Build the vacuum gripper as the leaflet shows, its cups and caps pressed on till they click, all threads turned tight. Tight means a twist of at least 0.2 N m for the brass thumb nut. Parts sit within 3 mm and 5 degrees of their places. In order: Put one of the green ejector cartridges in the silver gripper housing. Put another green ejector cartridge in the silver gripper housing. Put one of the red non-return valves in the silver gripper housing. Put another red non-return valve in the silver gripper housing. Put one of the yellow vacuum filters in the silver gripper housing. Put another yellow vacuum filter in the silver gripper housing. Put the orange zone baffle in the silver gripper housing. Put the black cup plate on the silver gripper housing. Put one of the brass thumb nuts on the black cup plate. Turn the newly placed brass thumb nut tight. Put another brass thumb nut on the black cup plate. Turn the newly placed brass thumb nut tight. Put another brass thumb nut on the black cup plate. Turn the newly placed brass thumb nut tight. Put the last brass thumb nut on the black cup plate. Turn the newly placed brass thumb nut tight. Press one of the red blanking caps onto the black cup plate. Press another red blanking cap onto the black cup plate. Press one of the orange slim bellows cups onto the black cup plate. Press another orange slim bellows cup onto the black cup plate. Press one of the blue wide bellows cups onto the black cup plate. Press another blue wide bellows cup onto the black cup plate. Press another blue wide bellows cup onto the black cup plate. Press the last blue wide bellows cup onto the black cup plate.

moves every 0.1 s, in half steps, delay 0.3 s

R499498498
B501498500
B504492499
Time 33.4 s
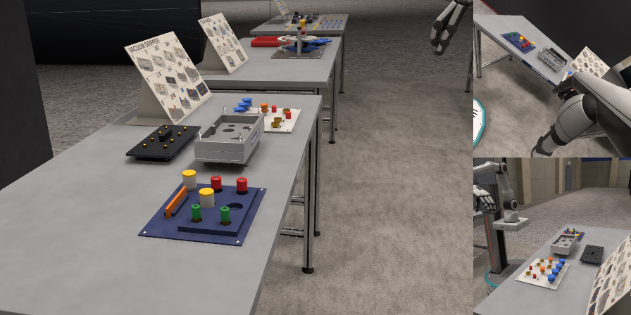C522 R640550540500600500402500519136t521485675i530648677m506649678r482650673l460647646e643471442

B508483499
B512474498
B516466498
B520459497
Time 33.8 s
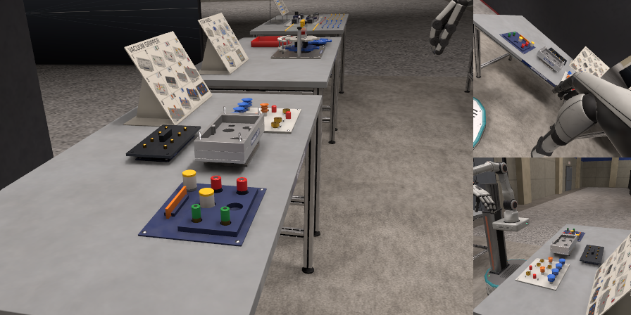C522 R639550542500600500402500519136t521484675i530648677m506649678r482650673l460647646e642471443

B523453497
B525448496
B526443496
B528440496
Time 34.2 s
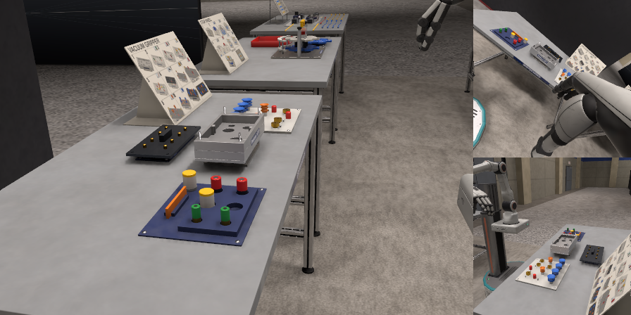C522 R636550559500600500402500520136t521484675i530648677m506649678r482650673l460647646e639471458

B529438496
B529438495
B529438495
B529439496
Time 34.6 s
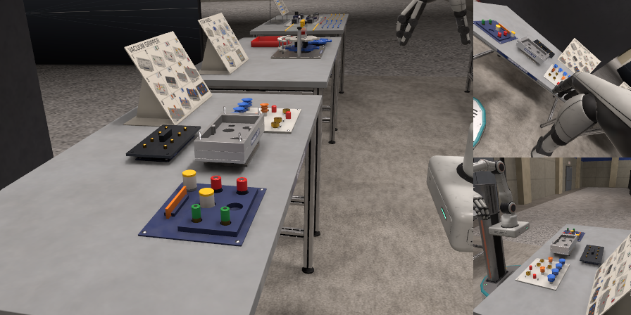C522 R631550587500600500402500521136t521484675i530648677m506649678r482650673l460647646e633471484

B528442496
B526446496
B523452497
B520457497
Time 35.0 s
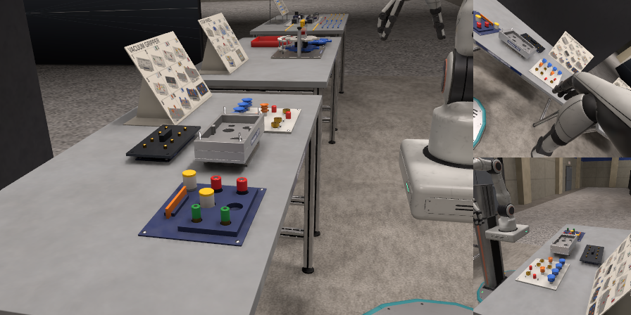C522 R626550616500600500402500522136t521484675i530648677m506649678r482650673l460647646e626471513

B517464497
B513471498
B509480499
B505489499
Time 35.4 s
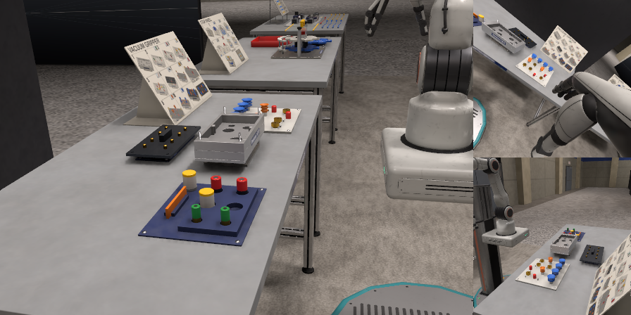C522 R622550638500600500403500523136t521484675i530648677m506649678r482650673l460647646e621471537

hold
hold
hold
hold
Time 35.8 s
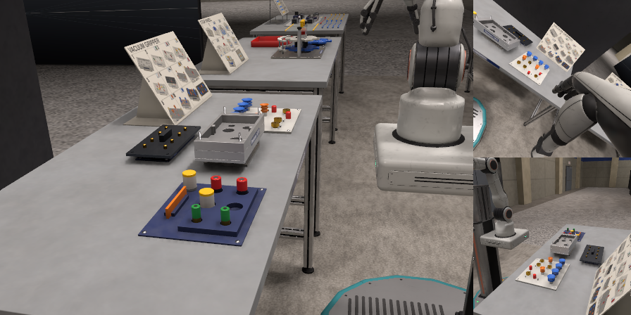C522 R621550646500600500403500523136t521484675i530648677m506649678r482650673l460647646e619471547

hold
R499504498e500506500
R498516497e500518500
R498532497e500532500
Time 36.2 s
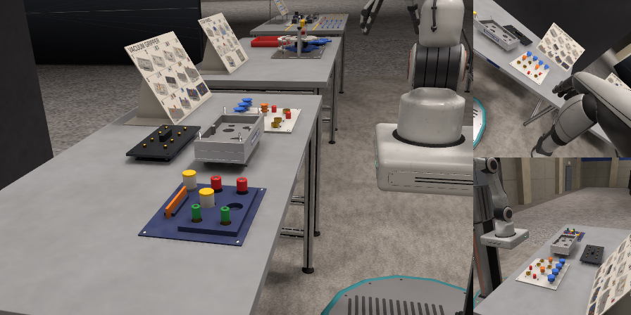C522 R621550646500600500403500524136t521484675i530648677m506649678r482650673l460647646e620471547

R499546498e500540500
R499552498e501542502
R499546498e501542502
R499542498e500542500
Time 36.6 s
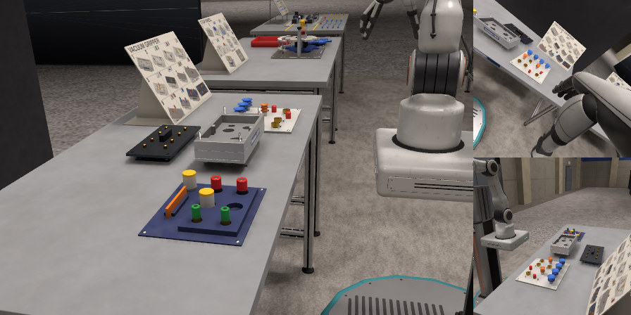C522 R621555645500600500403500523136t521484675i530648677m506649678r482650673l460647646e620475547

R499538498e500542500
R499538498e500542500
R499538498e500542500
R499540498e500542500
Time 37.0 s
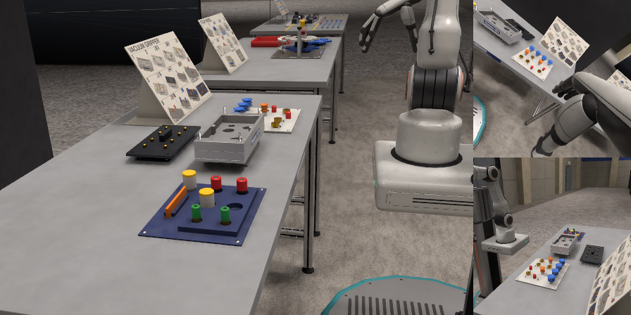C522 R621566645500600500403500523136t521484675i530648677m506649678r482650673l460647646e620484547

R499536498e500540500
R499526498e499540498
R499512498e499524498
hold
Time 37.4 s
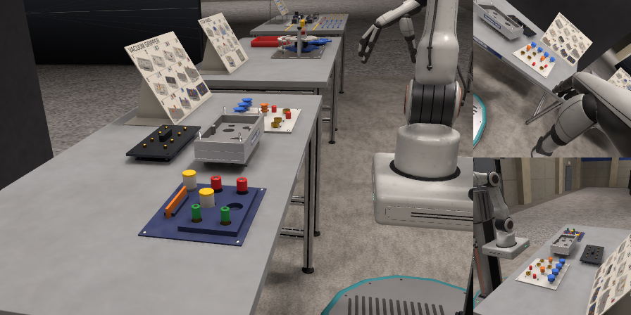C522 R621573645500600500403500523136t521484675i530648677m506649678r482650673l460647646e620493547

hold
hold
hold
E501501
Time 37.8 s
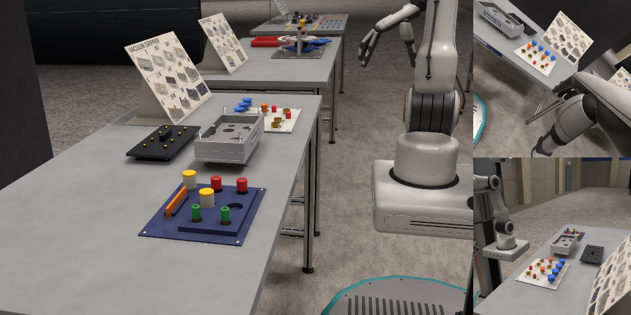C522 R621577645500600500403500523136t521484675i530648677m506649678r482650673l460647646e619499547

E515512
E540531
E562548
E566552
E548538
hold
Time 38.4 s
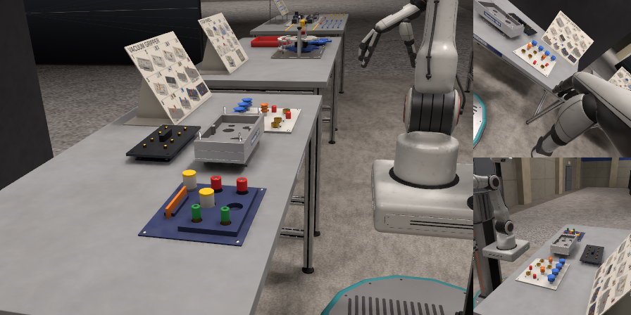C522 R621577645500600500403500523136t521484675i530648677m506649678r482650673l460647646e620498547

hold
hold
hold
hold
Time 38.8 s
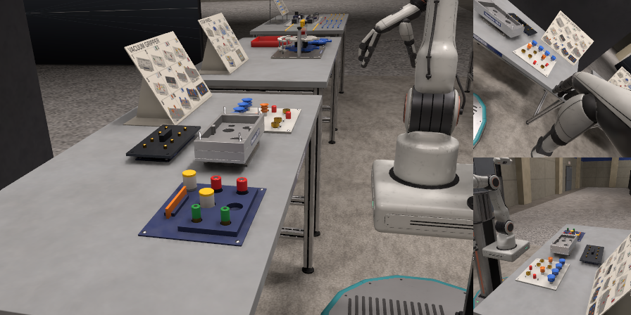C522 R621577645500600500403500523136t521484675i530648677m506649678r482650673l460647646e620499547

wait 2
Ri499500500m500493500r500499500
Ri496500500m500459494r500474501l501492504
Ri493500500m501424465r501432485l504456508
Ri493500499m503427439r503412443l509416484
Rm504457437r503439428l509419444
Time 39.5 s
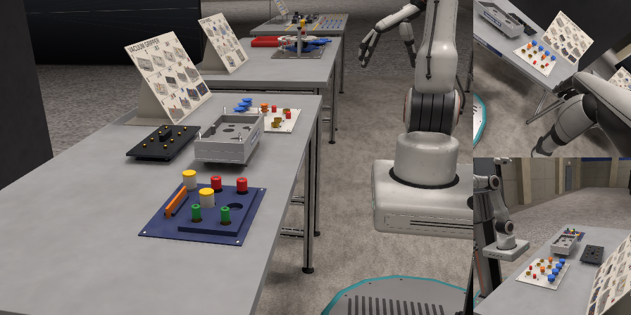C522 R621577645500600500403500523136t521485675i529649677m506645678r482649673l460647646e620498547

Rm503487462r502476444l507456433
Rm500497486r501497478l502491459
Rm500499496r501499496l500502485
R497498499t500502501i500499500r500501494l500502495
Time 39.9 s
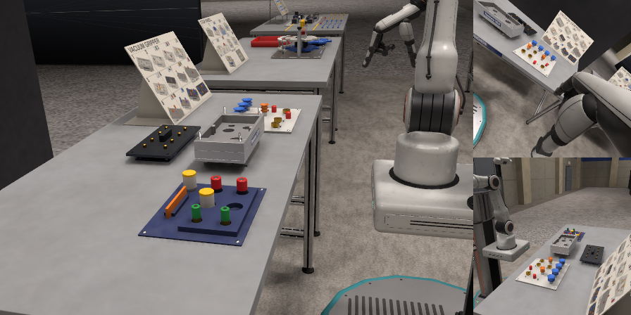C522 R621577645500600500403500524098t521484675i522644678m509563613r485557610l470555614e619498547

R491488499t500507501i500494500r500501494
R482478498t500511501i500491500
R452476499500502500500t500514501i500492499
R422482497500504500500i500491499
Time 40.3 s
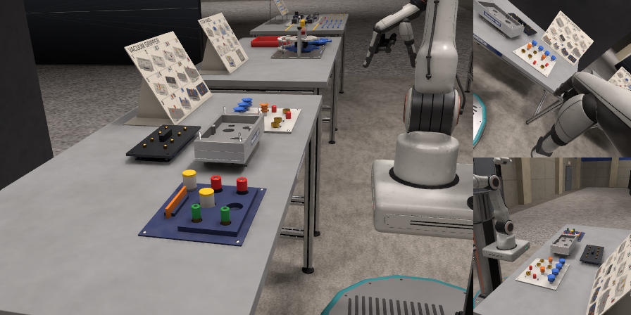C522 R621577645500600500403500524094t522485675i522640679m509562605r486557597l470555586e619498547

R400488490i500489500
R390494486500504500500t500503498i500488500
R387498483t500508499i500488500
R387498478503504501500t500511500i500489500
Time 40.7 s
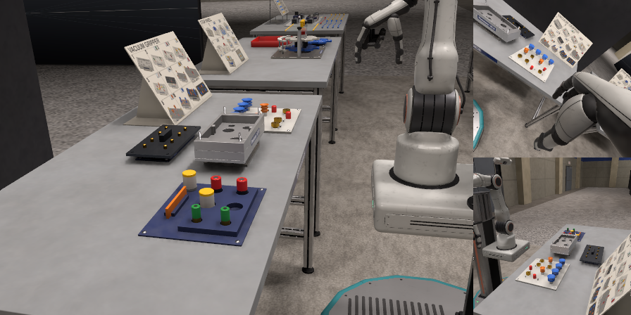C522 R609573645500600499403500525073t522501678i522629678m509562605r486557594l469556585e617498544

R391498470503504503500t499512500i499488500
R391498466503504503500t500512500i500488500
R392498461501504504500t500511500i500488500
R392498457501504504500t500511500i500488500
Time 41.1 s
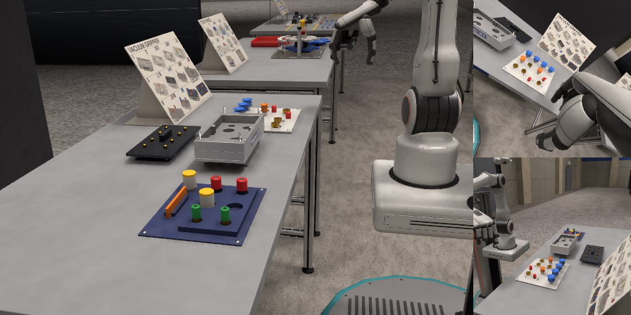C522 R588573641501600499404502527059t522508676i522615678m509562605r486557594l469556585e613496536

R396498451501504502500t500510500i500495500
R399498448503504501500t500510500i500495500
R402498443501504504500t500511500
R403498440501504504500t500502500i500495499
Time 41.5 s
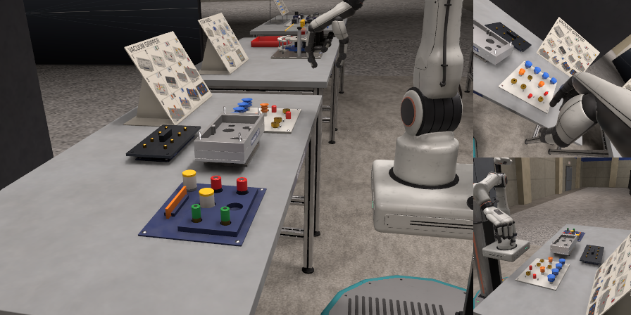C522 R562572632501600499405501531036t521523677i522599678m509561605r486557594l469556585e612496527

R405500435501504504500t501511498i501486497m500500497r500501497l501500497
R408500432501504504500t500503500i499500500m500501500r500501500l501500500
R413498428501504504500t500507499i500496499m500501500r500500499l501500500
R414498423t499499501i499507501m500500502r500500502
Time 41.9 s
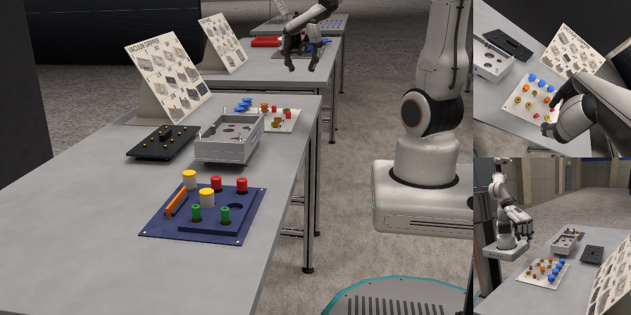C522 R541572620502600499406502534024t521532677i522595678m509561605r486557594l469556585e614496521

R419498421501504504500m500500501
R421500419i499505501
R425500415499502503500
R428498411499504503500
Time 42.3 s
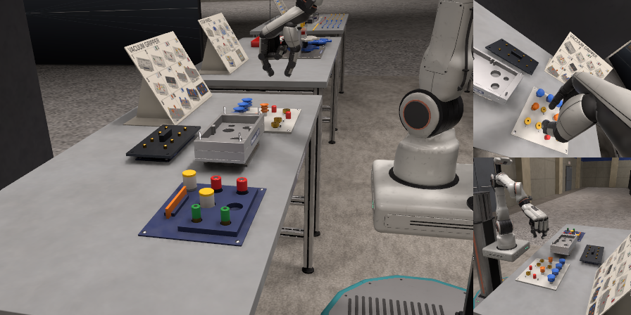C522 R525572606501600500407501536017t522538676i522591677m509562605r486557593l470556584e619496517

R432498408
R435498407499502503500
R438500403499504503500
R445500403
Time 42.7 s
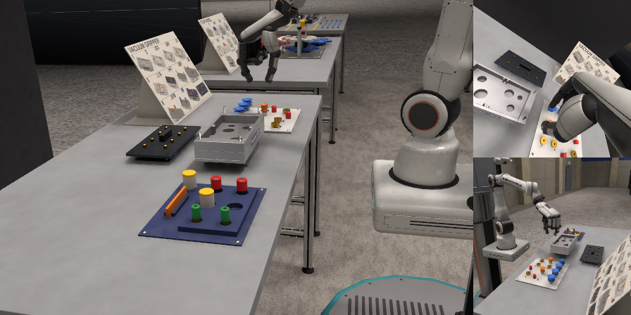C522 R507572585501600500408501539021t521537677i521596678m509562605r486557594l470556584e623497518

R448498400499502503500
R451498399499502503500
R455500397498502501500
R461502395498504501500
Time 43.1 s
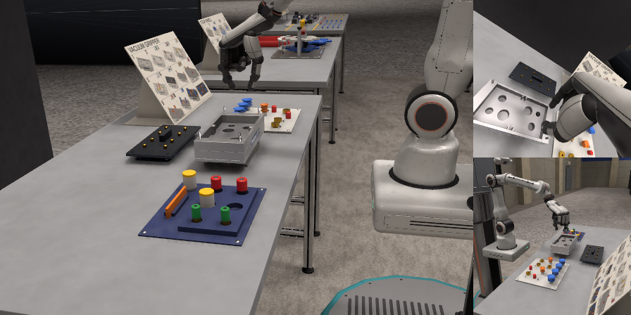C522 R495572566501600501409501541021t521537677i521596678m509562605r486557594l470556584e623497522

R465502396
R468502392498502501500
R473502393498502501500
R478504391498502501500
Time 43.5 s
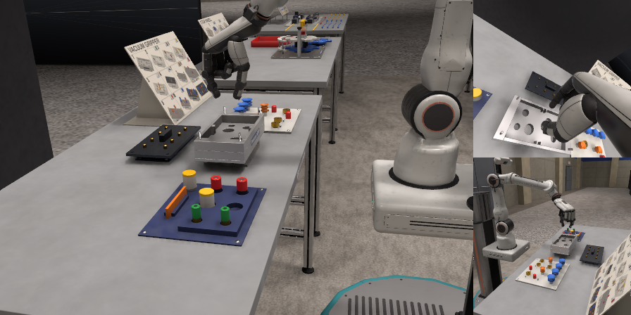C522 R485572541500600501410500544021t521537677i521596678m509562605r486557594l470556584e620496525

R483506391498502501500
R487508390498502501500
R491510390498504501500
R495512389
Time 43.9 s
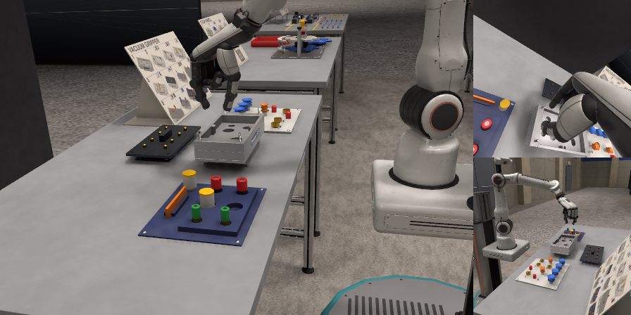C522 R479573517500600501411500546021t521537677i521596678m509562605r486557594l470556584e613496526

R499514389497502499500
R504516390497502499500
R507520393497502499500
R512524395497502499500
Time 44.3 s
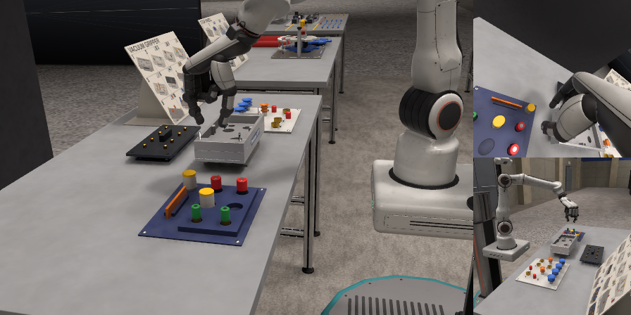C522 R478575496500600502412499548021t521537677i521596678m509562605r486557594l470556584e604496523

R517532396496502500500
R520540399498502501500
R521554413498502501500
R518564429
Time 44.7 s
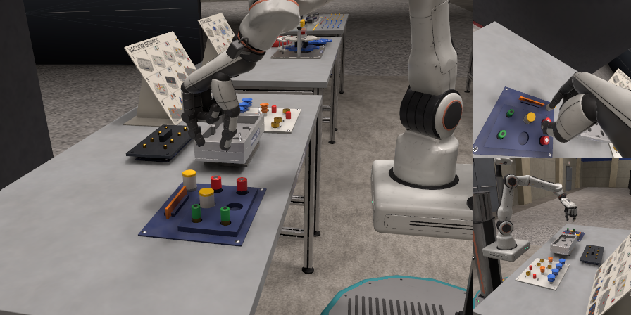C522 R480581469500600501414500551021t521537677i521596678m509562605r486557594l470556584e595498515

R513562455497500499500
R506550481
R501528497
hold
